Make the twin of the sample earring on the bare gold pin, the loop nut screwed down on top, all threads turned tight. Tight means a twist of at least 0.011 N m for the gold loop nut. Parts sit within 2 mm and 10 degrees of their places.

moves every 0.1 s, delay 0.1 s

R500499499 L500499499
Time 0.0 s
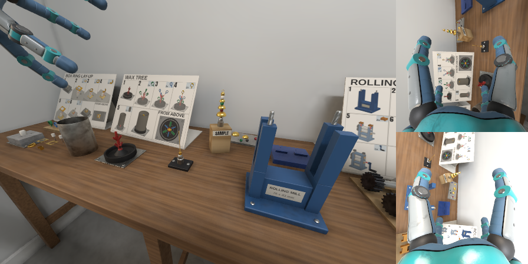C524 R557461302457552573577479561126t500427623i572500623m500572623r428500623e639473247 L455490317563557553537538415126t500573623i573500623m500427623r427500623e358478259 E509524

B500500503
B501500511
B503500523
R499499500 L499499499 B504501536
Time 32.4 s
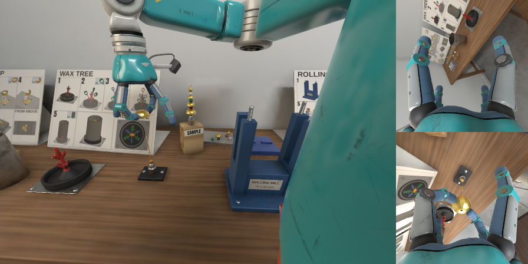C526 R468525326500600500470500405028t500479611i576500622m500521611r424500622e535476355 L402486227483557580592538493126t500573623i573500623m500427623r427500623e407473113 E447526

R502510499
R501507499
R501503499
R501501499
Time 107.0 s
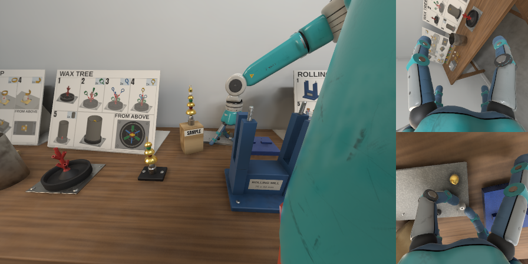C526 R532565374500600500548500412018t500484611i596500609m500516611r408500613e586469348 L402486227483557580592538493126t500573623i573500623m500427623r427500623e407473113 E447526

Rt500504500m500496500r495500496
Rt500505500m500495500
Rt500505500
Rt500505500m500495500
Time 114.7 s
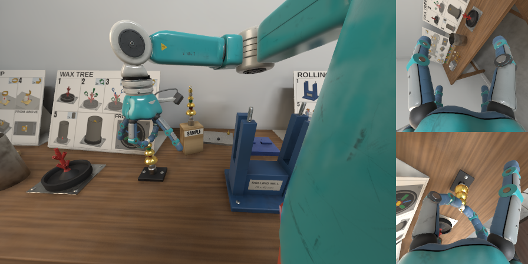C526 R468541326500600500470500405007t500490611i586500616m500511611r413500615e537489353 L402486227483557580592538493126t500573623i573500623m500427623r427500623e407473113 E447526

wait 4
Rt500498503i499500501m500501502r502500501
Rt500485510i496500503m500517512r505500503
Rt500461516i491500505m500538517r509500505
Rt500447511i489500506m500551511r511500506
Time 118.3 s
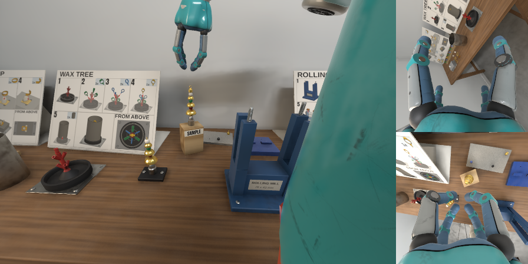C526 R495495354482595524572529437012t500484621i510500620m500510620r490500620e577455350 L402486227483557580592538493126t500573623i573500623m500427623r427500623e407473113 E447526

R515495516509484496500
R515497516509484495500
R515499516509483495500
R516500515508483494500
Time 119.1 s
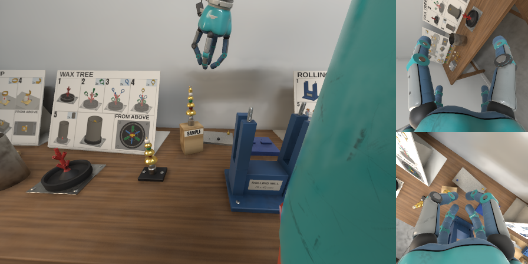C526 R509496369483592536597522488024t500481623i518500623m500518623r482500623e590445340 L402486227483557580592538493126t500573623i573500623m500427623r427500623e407473113 E447526

R515507514501483490500
R515509513500484490500
R515510513498484491500
R514511513497483491500
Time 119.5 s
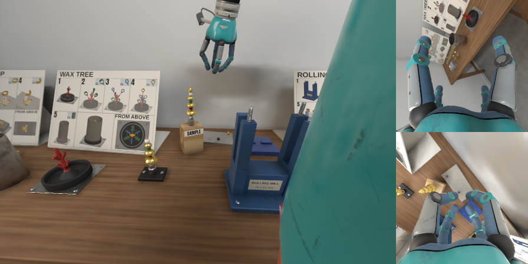C526 R514500374488594533599510509024t500481623i519500623m500518623r482500623e592443338 L402486227483557580592538493126t500573623i573500623m500427623r427500623e407473113 E447526

R514513512497483491500
R513515510497483492500
R513515510496483493500
R512516509495483493500
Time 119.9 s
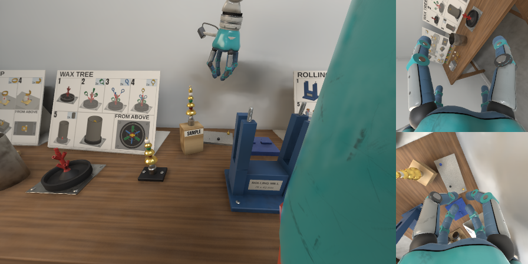C526 R520506379492596526594499533024t500481623i519500623m500518623r482500623e592444339 L402486227483557580592538493126t500573623i573500623m500427623r427500623e407473113 E447526

R512518508495483493500
R511519508495483494500
R510520507494483495500
R510521506494482495500
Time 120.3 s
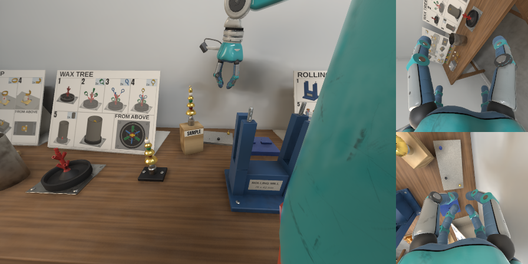C526 R525514382496599516583494556024t500481623i519500623m500518623r482500623e591447341 L402486227483557580592538493126t500573623i573500623m500427623r427500623e407473113 E447526

R510522505494482496500
R509524505494482497500
R508526504494482497500
R506527503495482498500
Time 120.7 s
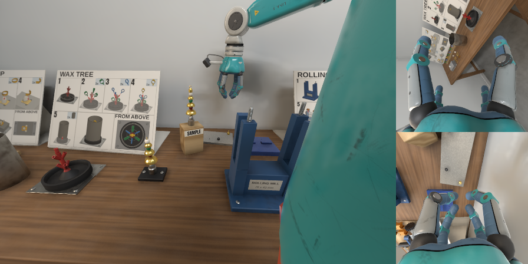C526 R529525384498600506565496576024t500481623i519500623m500518623r482500623e589453344 L402486227483557580592538493126t500573623i573500623m500427623r427500623e408473113 E447526

R506529503496482498500
R506531502497482499500
R505533501498482500500
R504532500499484500500
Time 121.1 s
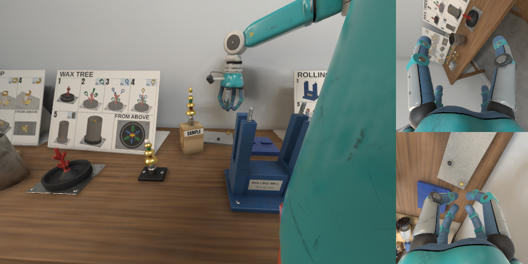C526 R531540385500600500539500592024t500481623i519500623m500518623r482500623e587460346 L402486227483557580592538493126t500573623i573500623m500427623r427500623e407473113 E447526

R503529501500487500500
R501523500501490500500
R501518500501493500500e497507502
R501511500500496500500
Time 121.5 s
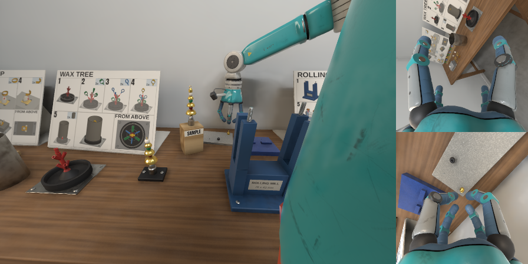C526 R532550385500600500525500597024t500481623i519500623m500518623r482500623e586466347 L402486227483557580592538493126t500573623i573500623m500427623r427500623e407473113 E447526

R500504500500498500500
R500501499500499500500
R501501499500499500500
hold
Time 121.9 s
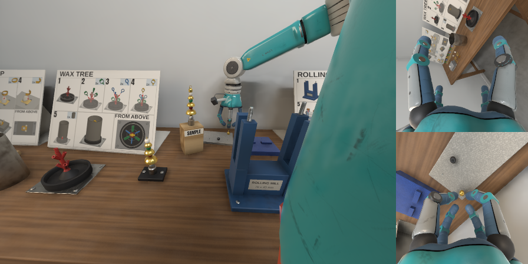C526 R532552385500600500522500598024t500481623i519500623m500518623r482500623e586466347 L402486227483557580592538493126t500573623i573500623m500427623r427500623e407473113 E447526

hold
R500499500
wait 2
R501504501500499500500
R501511501500497500500
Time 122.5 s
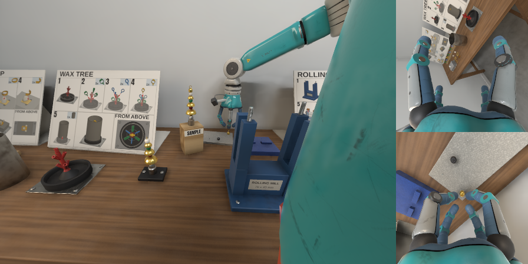C526 R532554386500600500521500598024t500481623i519500623m500518623r482500623e585467348 L402486227483557580592538493126t500573623i573500623m500427623r427500623e407473113 E447526

R501515501500497500500
R500515501500497500500
R500512500500497500500
R501509499500497500500
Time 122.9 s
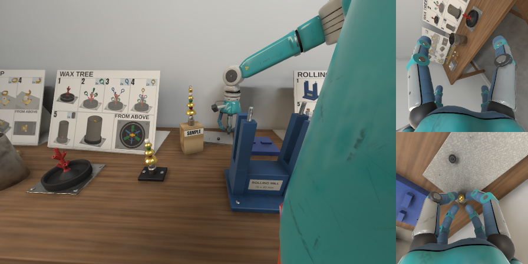C526 R532560386500600499516501599024t500481623i519500623m500518623r482500623e584471348 L402486227483557580592538493126t500573623i573500623m500427623r427500623e407473113 E447526

R501505500
R501502500
R500501500
Rt500504500i495500500m500496500r505500500
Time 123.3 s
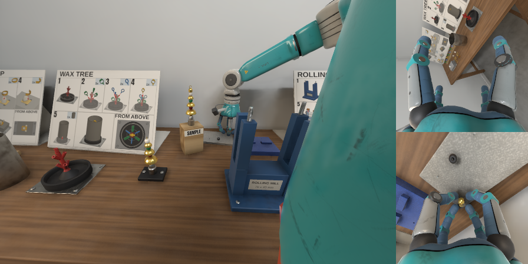C526 R532562386500600500515500599023t500481623i519500623m500518623r482500623e584472349 L402486227483557580592538493126t500573623i573500623m500427623r427500623e407473113 E447526

Rm500495500
Rt500505500i495500500m500495500r506500500
Rt500505500i494500500m500494500r506500500
Rt500504500i494500500m500494500r506500500
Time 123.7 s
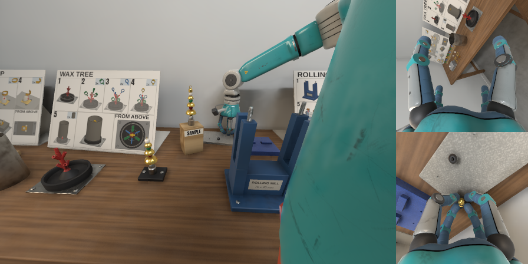C526 R532562386500600500515500599014t500486623i514500623m500514623r487500624e584472349 L402486227483557580592538493126t500573623i573500623m500427623r427500623e407473113 E447526

Rt500505501i494500500m500494500r506500500
Rt500505500m500494499
Rt500502498i495500497m500495497r505500497
Rt500505496i490500494m500490494r510500494
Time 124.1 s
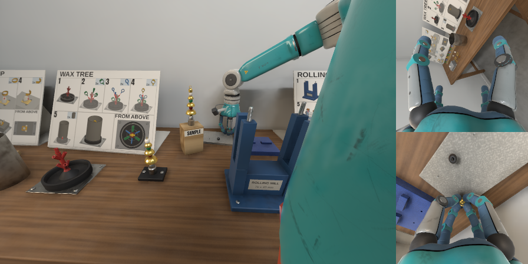C526 R532562386500600500515500599008t500489624i511500625m500511624r489500625e584472349 L402486227483557580592538493126t500573623i573500623m500427623r427500623e407473113 E447526

Rt500506495i488500493m500488493r512500493
Ri489500494m500490494
Rr511500494
hold
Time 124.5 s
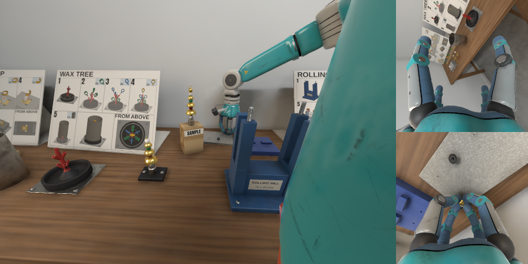C526 R532562386500600500515500599007t500489622i510500623m500510623r490500623e584472349 L402486227483557580592538493126t500573623i573500623m500427623r427500623e407473113 E447526

hold
R501493500
R500486499
R499476499501498500500
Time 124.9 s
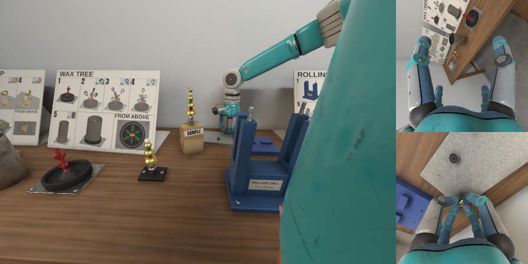C526 R532560386500600500515500599007t500489622i510500623m500510623r490500623e584471348 L402486227483557580592538493126t500573623i573500623m500427623r427500623e407473113 E447526

R499468499500496500500
R496460497500494500500
R493454494501492500500
R490450490504490501500
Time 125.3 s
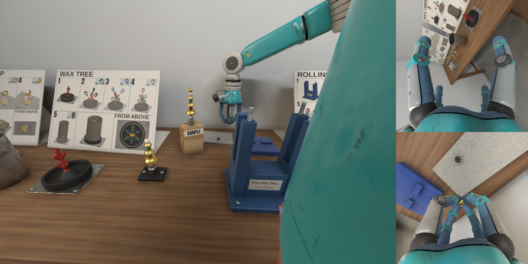C526 R530541384500600501505499600007t500489622i510500623m500510623r490500623e587462347 L402486227483557580592538493126t500573623i573500623m500427623r427500623e407473113 E447526

R487449487506488501500
R484451484509487501500
R482454482511487502500
R481459480512487503500
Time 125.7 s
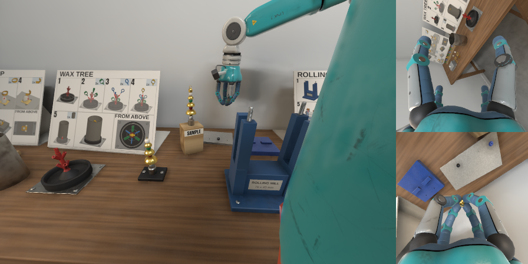C526 R524523379497599513488486598007t500489622i510500623m500510623r490500623e590450342 L402486227483557580592538493126t500573623i573500623m500427623r427500623e407473113 E447526

R480462478513487503500
R478465476512487502500
R476467474511486502500
R473469472508485502500
